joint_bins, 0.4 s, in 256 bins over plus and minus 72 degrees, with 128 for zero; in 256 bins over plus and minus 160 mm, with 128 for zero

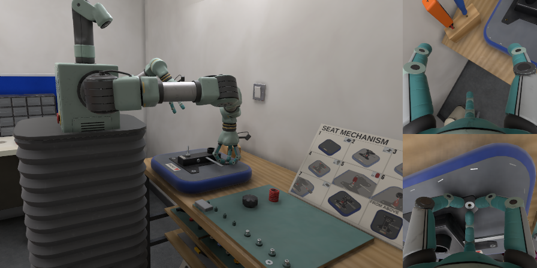R joints 93 13 -115 72 -101 80 -12, 576 -67 58, 0 1 -100, -70 -72 -1, 23, tips 0 -20 133, 17 10 132, -17 9 133. L joints 63 61 -38 113 -132 103 -108, 536 306 266, 50 -31 -81, -50 -86 1, 142, tips 0 82 147, 71 -41 147, -71 -41 147. Torso joints 413. Base. Camera -96 -1061 479, 46 85 -24, 88 -47 3

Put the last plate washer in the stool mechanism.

131 130 129 133 126 127 132 50 128 127 128 129 129 128 128 128 128 128 128 128 128 128 128 128 255 128 128 128 128 128 128 128 128 128 128 128 128 128
